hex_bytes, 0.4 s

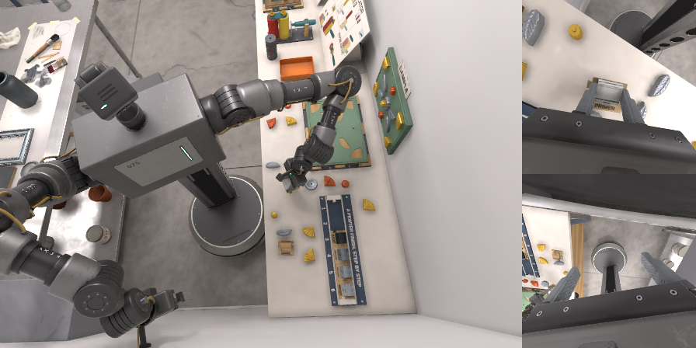R -348 836 -45, 0 100 0, -92 0 -39, 110. L -17 1172 410, -29 95 -10, -33 0 94, 41. Base. Camera 1247, -11 93 36, 99 11 0

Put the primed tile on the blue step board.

8008008008008008000007015BE7A1A2C7E916BBB2800800800
